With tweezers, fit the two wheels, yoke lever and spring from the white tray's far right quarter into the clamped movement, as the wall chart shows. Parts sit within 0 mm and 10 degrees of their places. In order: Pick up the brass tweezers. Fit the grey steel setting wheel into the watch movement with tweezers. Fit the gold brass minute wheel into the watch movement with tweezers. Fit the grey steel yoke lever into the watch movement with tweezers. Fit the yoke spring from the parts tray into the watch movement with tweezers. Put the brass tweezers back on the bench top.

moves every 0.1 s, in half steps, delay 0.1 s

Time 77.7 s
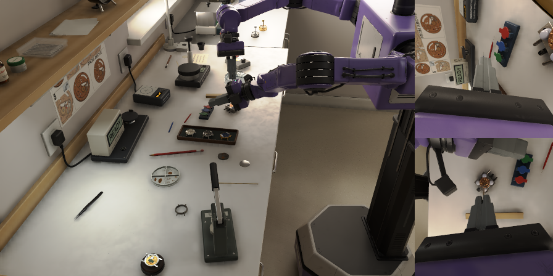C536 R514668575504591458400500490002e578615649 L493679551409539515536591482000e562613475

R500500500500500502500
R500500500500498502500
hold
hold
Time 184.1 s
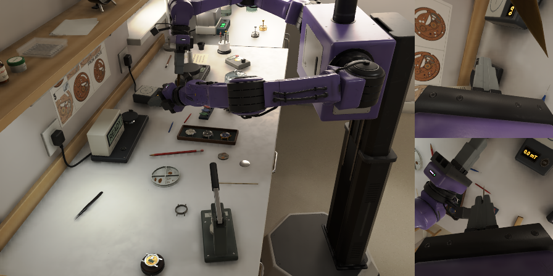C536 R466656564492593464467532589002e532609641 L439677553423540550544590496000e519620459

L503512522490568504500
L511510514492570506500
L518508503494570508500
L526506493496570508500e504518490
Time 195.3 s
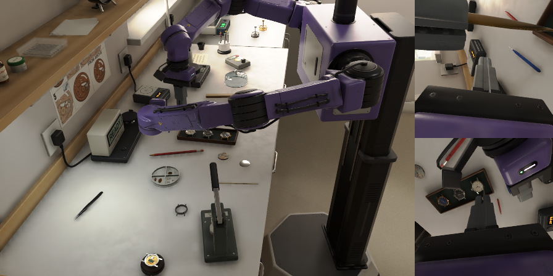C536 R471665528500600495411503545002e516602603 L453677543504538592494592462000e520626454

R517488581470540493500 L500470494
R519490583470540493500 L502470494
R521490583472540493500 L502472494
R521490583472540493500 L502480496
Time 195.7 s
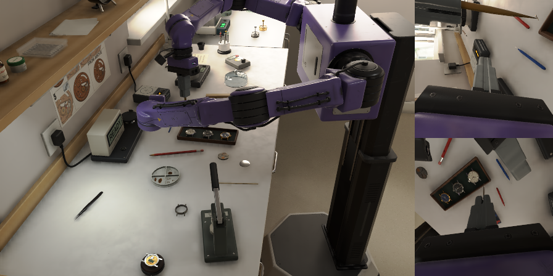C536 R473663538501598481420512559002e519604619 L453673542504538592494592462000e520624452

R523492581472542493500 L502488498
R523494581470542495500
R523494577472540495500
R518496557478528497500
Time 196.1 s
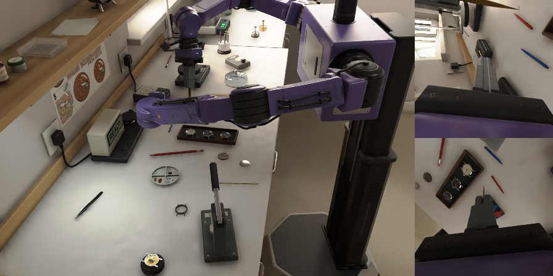C536 R477662553497593465438526574002e532610640 L453671541504538592494592462000e520622452

hold
L500500498
R502500502
hold
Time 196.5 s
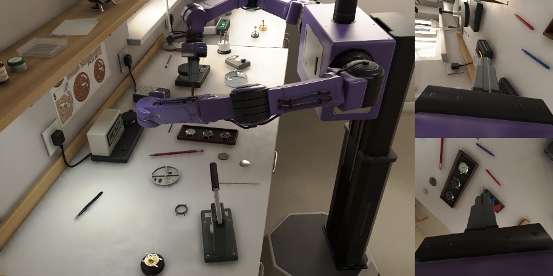C536 R479661558494591458445532577002e536612645 L453670541504538592494592462000e520622452

hold
hold
L500500502
L496502504500496500500
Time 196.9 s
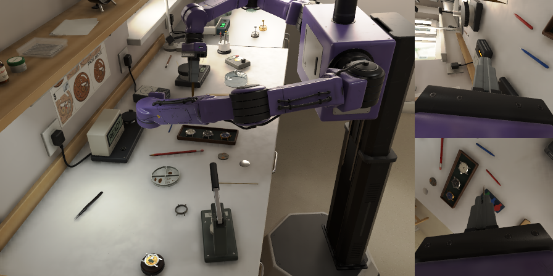C536 R479661558494591458445532577002e536612646 L453671541504538592494592462000e520622451

L492504508500492500500
L489506514500488500500
L487506519500482500500
L483508525500478500500
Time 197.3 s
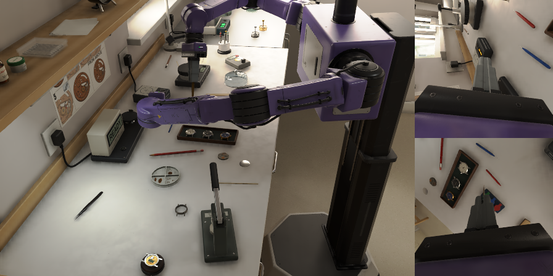C536 R479661558494591458445532577002e536612646 L452671543500538592496592462000e520622452

L479512527500472500500
L473514529500468500500e504504496
L471516529498462502500e502506494
L469516527498458502500e502508494
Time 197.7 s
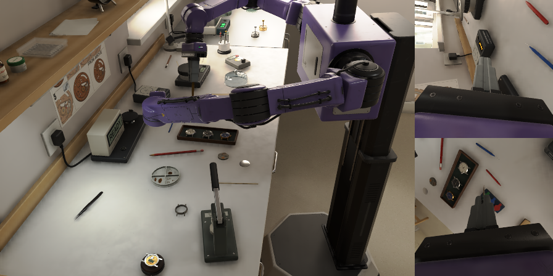C536 R479661558494591458445532577002e536612646 L449673546489538592501592462000e520622452

L469516523498454504500
L469516519498450504500
L473514513496448506500
L474512505496444506500
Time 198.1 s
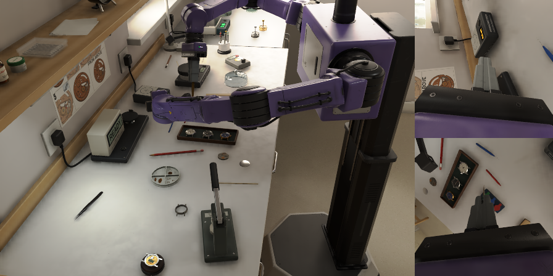C536 R479661558494591458445532577002e536612646 L444676550465539585509592462000e521623451

R500500500 L480508497496442508500
L486506489496440508500e502506494
L493502478496440508500
L499498470498438508500
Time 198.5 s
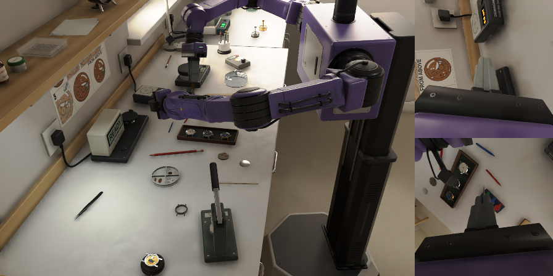C536 R479661558494591458445532577002e536612646 L441677551443539573516592464000e521624450

L508492462500438508500
L516490453500438508500e502506496
L526488447500440506500e502508496
L534488443502440504500e502506496
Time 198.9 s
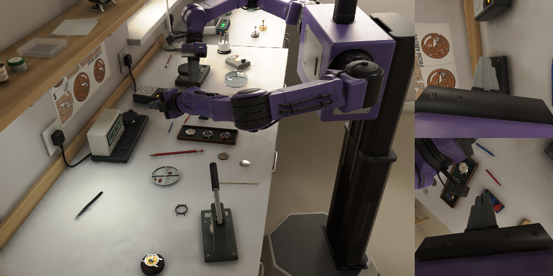C536 R479661558494591458445532577002e536612645 L442676545420536548524592470000e521625449

L544488440504442502500e502508496
L550488438504444502500e500504500
L556490438504446500500e500502500
L558490438506450500500e500502500
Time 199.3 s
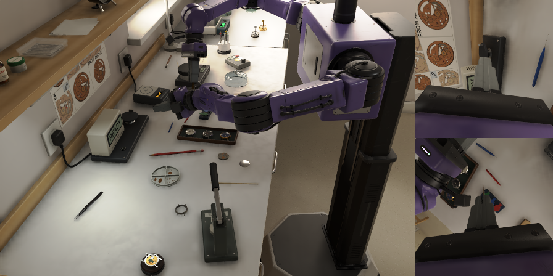C536 R479661558494591458445532577002e536612645 L448674535409534523530593480000e521625448

L560494440506454498500e500504502
L560496444508458498500e500504502
L558498450506462496500e500502500
L554500454506466496500e500504502
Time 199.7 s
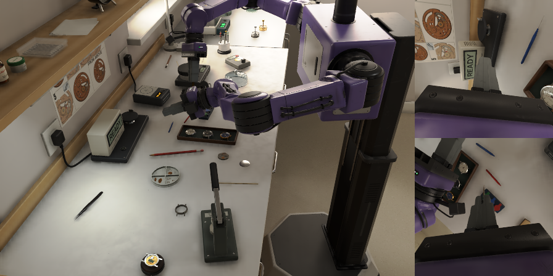C536 R479661558494591458445532577002e536612645 L457673526406535502535593491000e522626448

L548500460506470496500e500504502
L543502468506476498500e500502500
L533502475504480498500e500504500
L523502483502486498500e498498504
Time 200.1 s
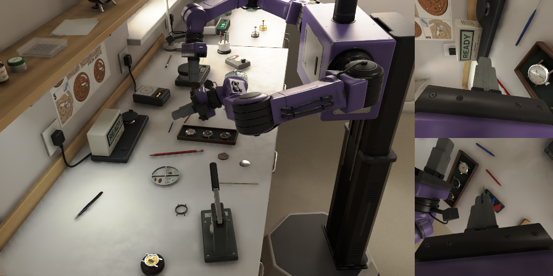C536 R479661558494591458445532577002e536612645 L464673521408537490537593499000e522626447

L514502489e498498504
L508500496e500500500
hold
hold
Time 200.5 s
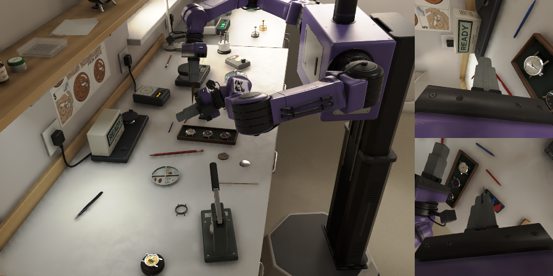C536 R479661558494591458445532577002e536612645 L467674519409538485538592502000e522626448

hold
hold
hold
B496500498
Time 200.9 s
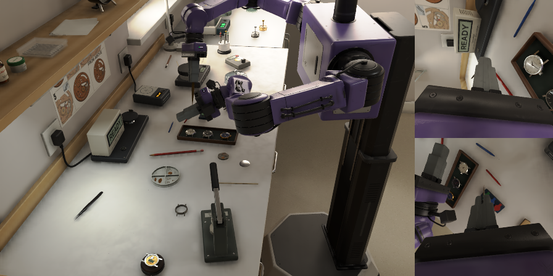C536 R479661558494591458445532577002e536612645 L467674519409538485538592502000e522626448

B486500492
B471500484
B457501475
L512492504 B446502468
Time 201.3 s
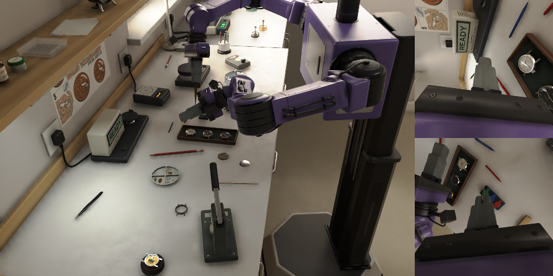C536 R486662561494591458447533578002e550612648 L473675522409539487539592501000e529626451

R510494504 B440502465
B439502467
B443502470
B452501474
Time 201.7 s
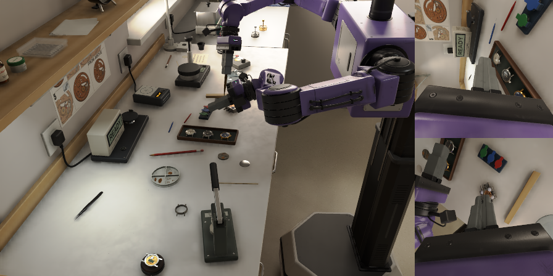C536 R515661573489590459455532583002e587612653 L499673536407538496538593497000e546626459

B464501482
R494502498 L494504498 B480501490
R492504498500500498500
L490506498
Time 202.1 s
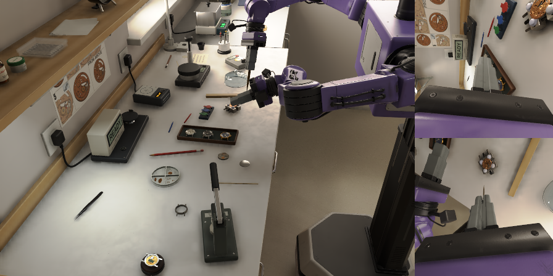C536 R531661578487590460459532585002e601612654 L512673541407537500537593495000e553626462

hold
hold
hold
hold
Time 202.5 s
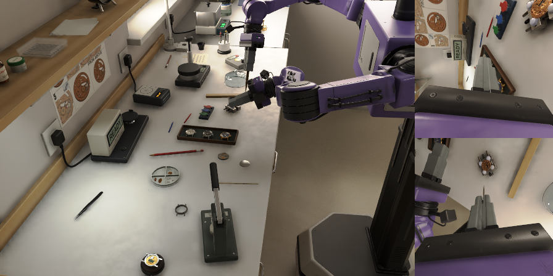C536 R529662577488591459459533585002e600612654 L510674540408538500538592495000e553626461

hold
hold
hold
hold
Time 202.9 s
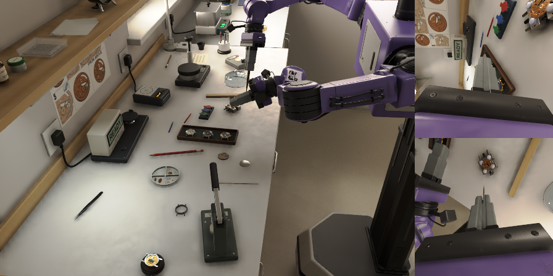C536 R529661577488591459459533585002e600612654 L511674540407538500538592495000e553626461

hold
R500506500492508494500e504518504 L498510500 B500500500
R500512500486518489500 L492522500
R500518500477526483500 L490530502500502500500
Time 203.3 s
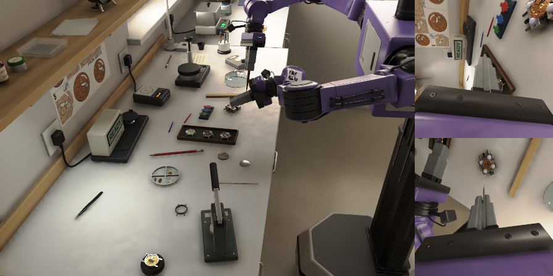C536 R529662577488590458461534585002e601613654 L511674540407538500538592495000e553627461

R500518502475530483500 L488532502
R502520500473530481500 L490532502
R504520500473530483500 L490532502500502500500
R504522500473530481500 L494526502
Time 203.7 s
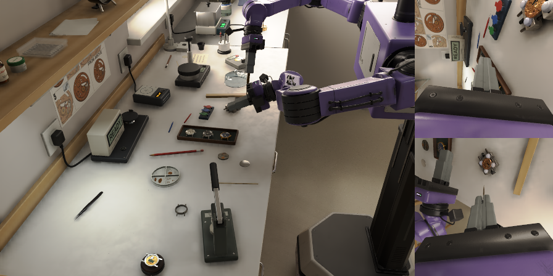C536 R529665577489585449477548585002e603617656 L509679541407538501538593495000e554630461

R504524498473532479500
R506526498471534479500 L498506500
R506528496471534479500
R508528496473530483500
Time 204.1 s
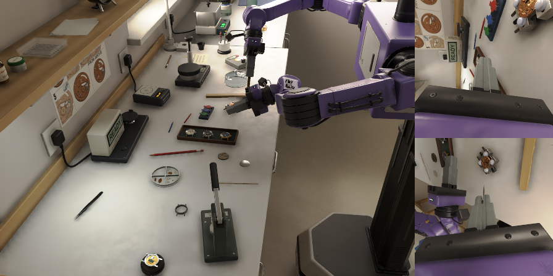C536 R530668577488578439497561579002e606622658 L508682541407538501538592495000e554632462

R506524494477526485500
R504522494484518489500
R502520492490512492500
R502522488
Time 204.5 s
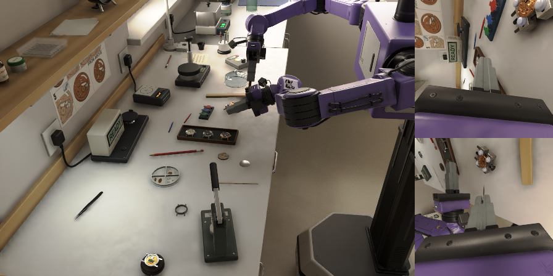C536 R531672576486572432512570571002e609624659 L508682541407538501538592495000e554632461

R499522486498504498500
R502518488
hold
hold
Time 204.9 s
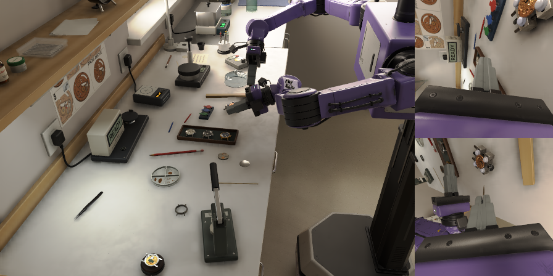C536 R531675574485571431515571569002e608625659 L508682541407538501538592495000e554632461

hold
R500500500
hold
hold
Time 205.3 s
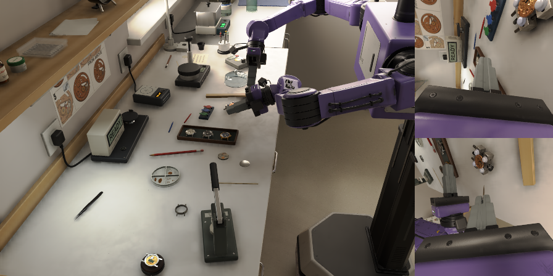C536 R531676574485571431515571569002e608626659 L508682541407538501538592495000e554632461

R498498498502510488500
R496494496503518478500
R496494494505526468500
R494492494505530466500
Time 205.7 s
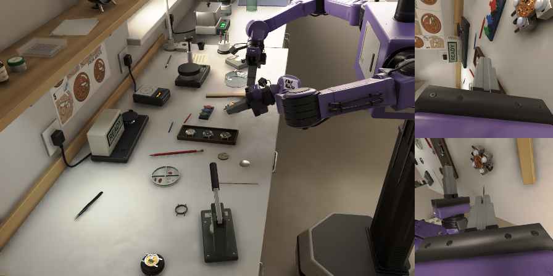C536 R531675574486572432523569569002e607625658 L508682541407538501538592495000e554632461

R494492492505532464500
R494492494505532464500
R494492494504532462500
R492494494506532462500
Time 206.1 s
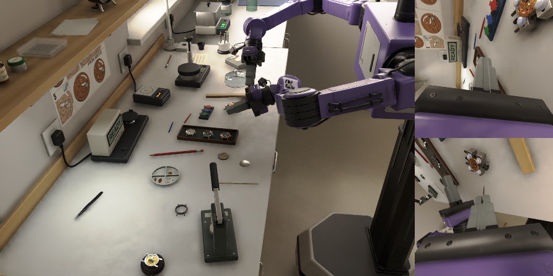C536 R530674573489576436547561564002e603622656 L508682541407538501538592495000e554632462

R490494494506532462500
R490494494506532462500
R490496494505532464500
R492496496505532464500
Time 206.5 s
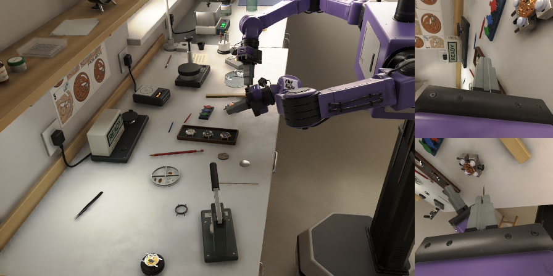C536 R528673572495580440568547556002e599620653 L508682541407538501538592495000e554632462

R492496496505532464500
R490496496507532464500
R490496494507532464500
R490498494507532464500
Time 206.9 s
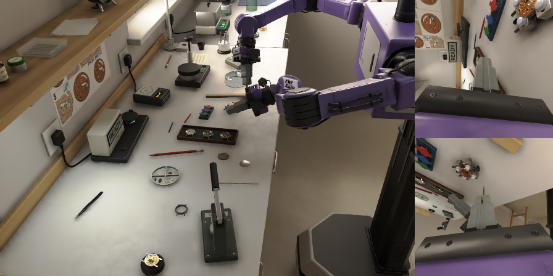C536 R527673572499581442582533546002e596619651 L508682541407538501538592495000e554632462

R490498494507532464500
R490498496509534464500
R490498496509534464500
R490498496509534466500
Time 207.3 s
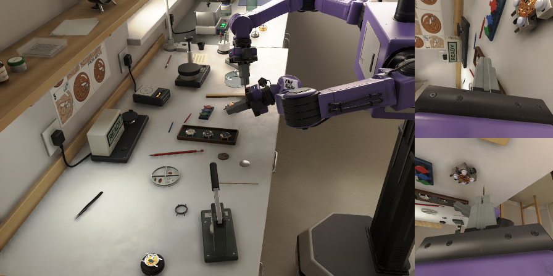C536 R525673571506583444594514531002e592617648 L508682541407538501538592495000e554632462

R490500496509534466500
R492500496511534466500
R490500496511534466500
R490498496511534468500
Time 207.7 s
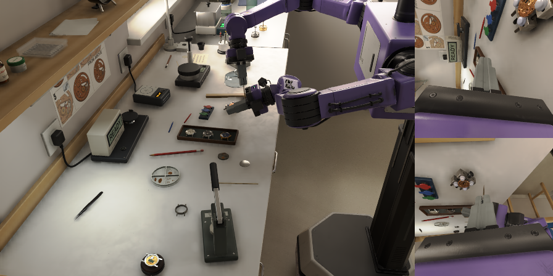C536 R524673570512584447599493512002e587616643 L508682541407538501538592495000e554632462

R492500496511534468500
R492500496513534467500
R492502496513534467500
R490502496513534467500
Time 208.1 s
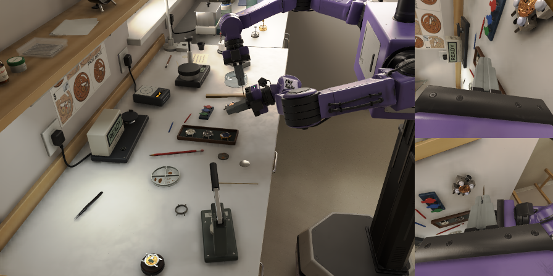C536 R522673570518584450597475493002e584615639 L508682541407538501538592495000e554632462

R490502496513534467500
R490502496515534467500
R490502498515534467500
R490502498515534467500
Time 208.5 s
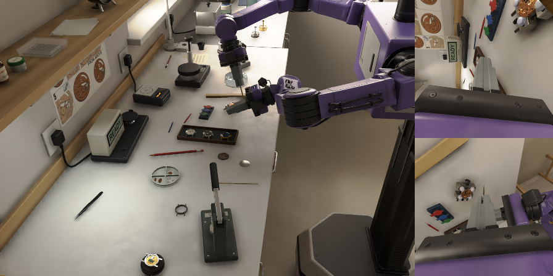C536 R521673569523584451589462476002e581614636 L508682541407538501538592495000e554632462

R490502498515534467500
R492504498515534467500
R492504498515534469500
R492506500515536469500
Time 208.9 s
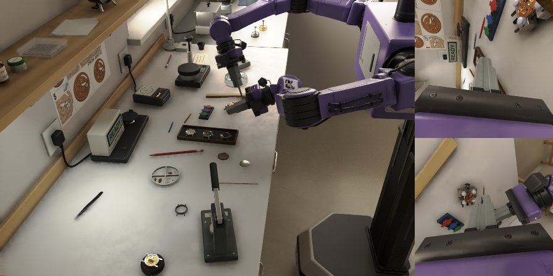C536 R519673569530583453573449455002e578614629 L508682541407538501538592495000e554632462

R490506500515536469500
R492504500513534469500
R494504500509524478500
R496502500505514486500
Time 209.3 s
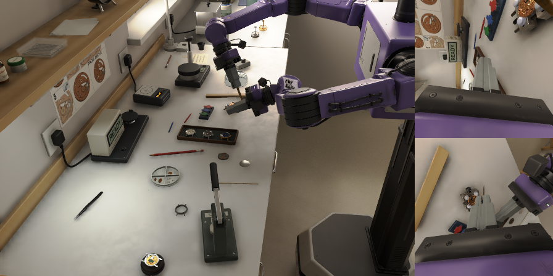C536 R518674569535582454555442439002e575615625 L508682541407538501538592495000e554632462

hold
R500500500
hold
hold
